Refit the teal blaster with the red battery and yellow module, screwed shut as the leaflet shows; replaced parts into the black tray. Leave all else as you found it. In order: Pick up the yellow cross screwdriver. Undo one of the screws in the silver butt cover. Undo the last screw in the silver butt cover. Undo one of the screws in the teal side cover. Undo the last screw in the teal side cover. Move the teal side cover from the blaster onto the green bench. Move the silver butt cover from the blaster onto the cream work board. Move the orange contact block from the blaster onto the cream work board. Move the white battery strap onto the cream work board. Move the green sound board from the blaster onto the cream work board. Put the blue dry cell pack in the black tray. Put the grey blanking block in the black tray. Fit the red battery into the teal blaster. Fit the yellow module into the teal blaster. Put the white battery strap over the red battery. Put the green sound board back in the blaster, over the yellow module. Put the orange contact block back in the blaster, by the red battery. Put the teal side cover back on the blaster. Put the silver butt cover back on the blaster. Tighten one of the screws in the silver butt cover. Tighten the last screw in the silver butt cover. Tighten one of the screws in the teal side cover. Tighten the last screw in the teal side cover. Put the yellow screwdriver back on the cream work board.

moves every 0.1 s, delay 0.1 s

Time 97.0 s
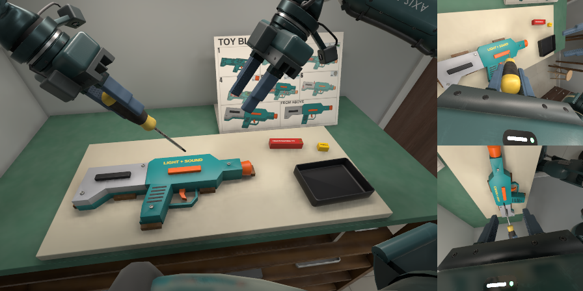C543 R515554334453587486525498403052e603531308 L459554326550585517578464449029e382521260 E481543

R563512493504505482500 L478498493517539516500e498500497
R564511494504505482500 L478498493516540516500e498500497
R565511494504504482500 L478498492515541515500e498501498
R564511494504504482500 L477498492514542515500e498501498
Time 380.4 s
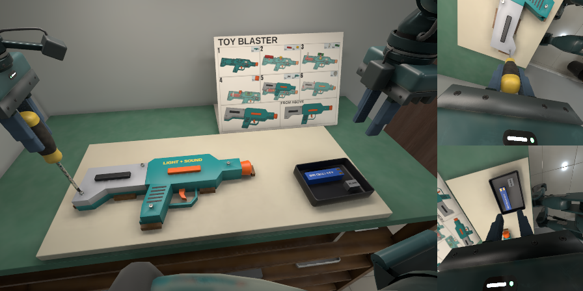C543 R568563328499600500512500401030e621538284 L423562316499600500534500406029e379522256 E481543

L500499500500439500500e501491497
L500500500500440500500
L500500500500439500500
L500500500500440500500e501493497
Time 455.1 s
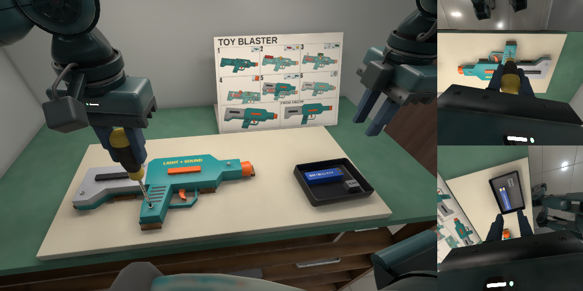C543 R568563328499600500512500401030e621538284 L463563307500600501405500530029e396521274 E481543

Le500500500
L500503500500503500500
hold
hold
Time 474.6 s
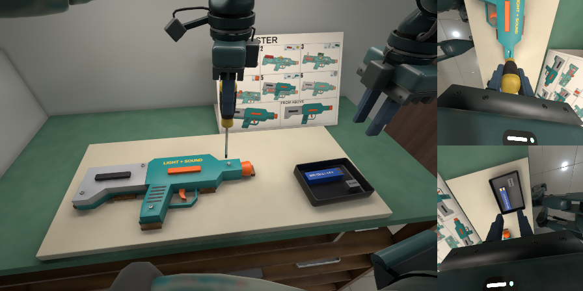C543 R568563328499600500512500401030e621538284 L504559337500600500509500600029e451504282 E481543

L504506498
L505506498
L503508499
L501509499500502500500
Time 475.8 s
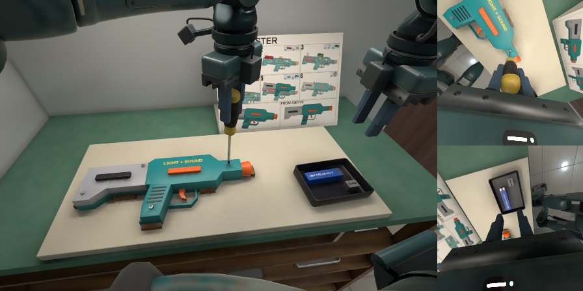C543 R568563328499600500512500401030e621538284 L505563336501600501570499571029e449508285 E481543

L499503500500529501500
L499503501500529501500
L499503501500529501500
L499503501500528501500
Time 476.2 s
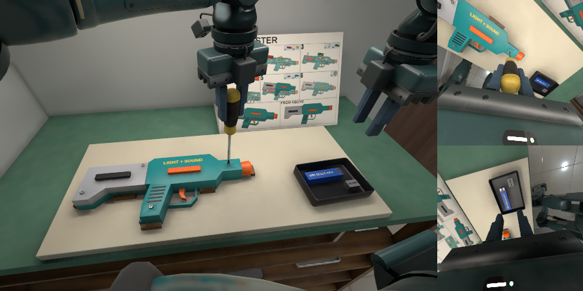C543 R568563328499600500512500401030e621538284 L505563336501600500591499541029e448509285 E481543

L499503501500529501500e499502501
L498503501500529501500
L498503501500529501500
L499503501500530501500
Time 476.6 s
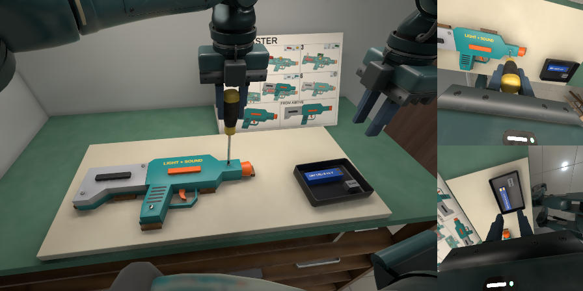C543 R568563328499600500512500401030e621538284 L505563336501600500600499496029e447511286 E481543

L499503501500539501500
L499503501500549501500e500506502
L498503501500554501500
L499503501501554501500
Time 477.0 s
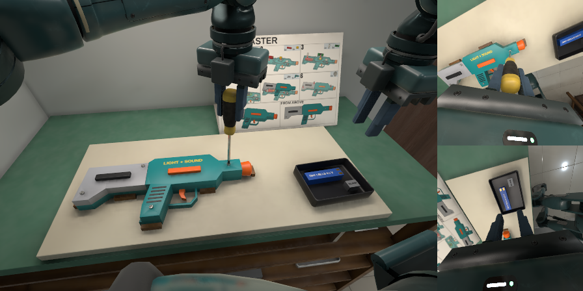C543 R568563328499600500512500401030e621538284 L505563336501600500577499436029e447513287 E481543

L499503501501554501500e499505502
L499503502500554501500
L499503502500554501500
L500503502501554501500e501505502
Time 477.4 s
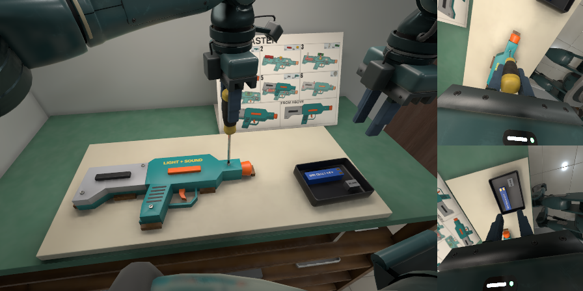C543 R568563328499600500512500401030e621538284 L504563337501600499509499400029e447516288 E481543

L500503501501554501500
L500503501501554501500
L500503501501555501500e501503502
L500503502500555501500
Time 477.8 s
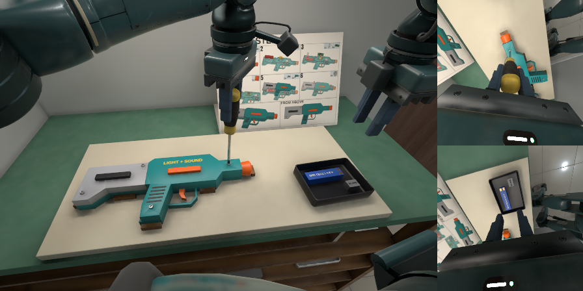C543 R568563328499600500512500401030e621538284 L505563337500600500437500423029e447517289 E481543

L500503501500555501500
L500503501501554501500e499504501
L500503500501554501500
L500503501500551501500
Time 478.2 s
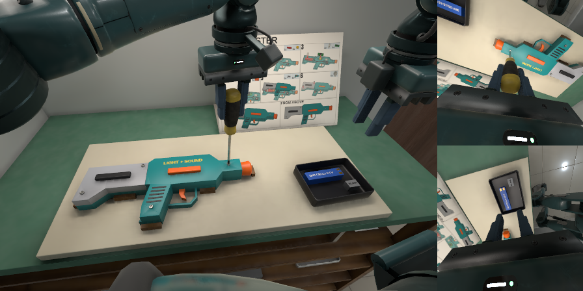C543 R568563328499600500512500401030e621538284 L505563337500600500400500490029e447519289 E481543

L500503501500533501500
hold
L499503501500502500500
L499503501
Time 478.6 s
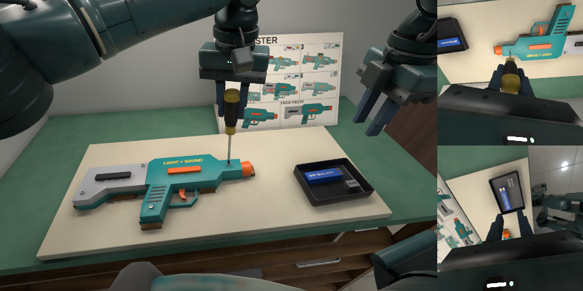C543 R568563328499600500512500401030e621538284 L505563337500600500402500519029e448520289 E481543

hold
L500499500
L500496500500496500500
L500495500500476500500e501493498
L499497500500454500500e501492498
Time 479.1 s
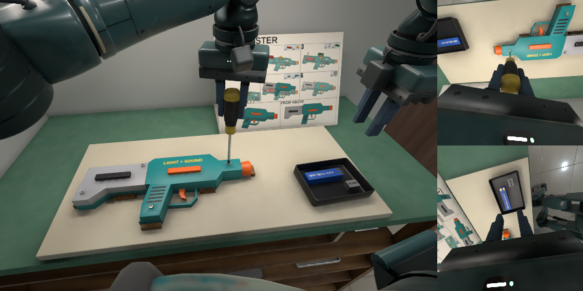C543 R568563328499600500512500401030e621538284 L505562337500600500401500513029e448519289 E481543

L499499501500443500500
L499500501500440500500
L499500500500439500500e499495498
L499500499500440500500
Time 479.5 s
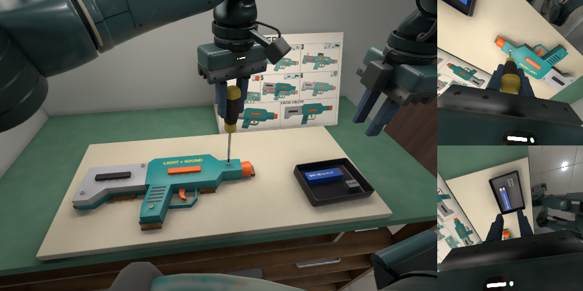C543 R568563328499600500512500401030e621538284 L505562337500600500423500437029e448517288 E481543

L499499499500440500500
L499499499500440500500e499494498
L499499499500440500500
L500500499500440499500e499493497
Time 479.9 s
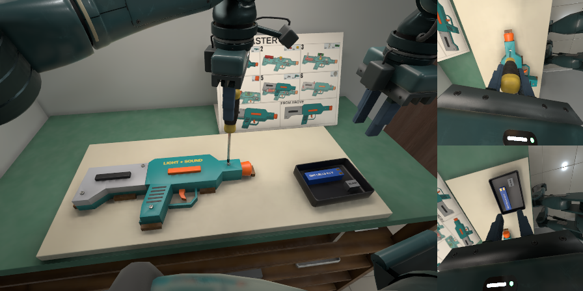C543 R568563328499600500512500401030e621538284 L504562336500600500500500400029e448515288 E481543

L500500499500440499500
L500499499500441500500
L501499499500440500500e501492497
L501500499500440500500
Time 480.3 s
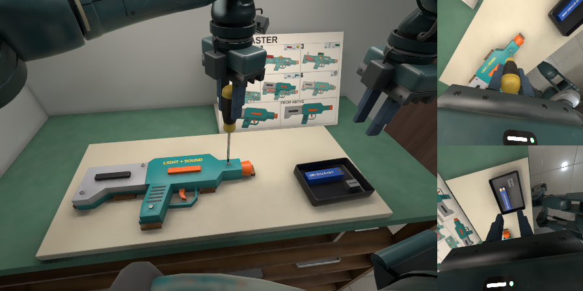C543 R568563328499600500512500401030e621538284 L504562336500600500576500435029e448512287 E481543

L501500499500440499500e501492497
L501500500500440499500
L500499500500440499500e503492497
L501499500500440499500
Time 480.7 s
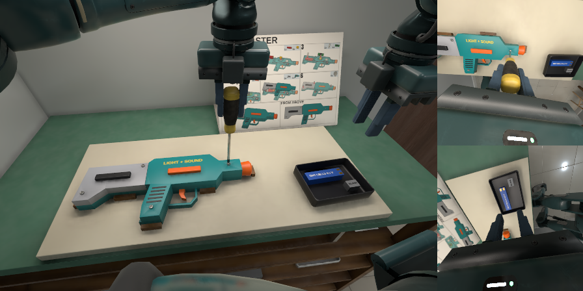C543 R568563328499600500512500401030e621538284 L505562336500600500600500506029e448510286 E481543

L501499500500440500500e505492496
L501500501500440500500
L501500501500440500500e506492495
L501500500500444499500
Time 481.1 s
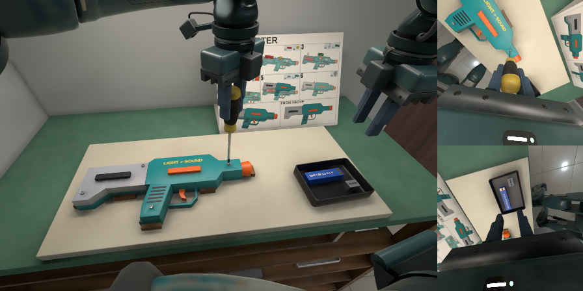C543 R568563328499600500512500401030e621538284 L505562336500600500559500581029e450507284 E481543

L500503500500464500500
L500506500500490500500
L500505500500517500500
L499502500500538500500e496503502
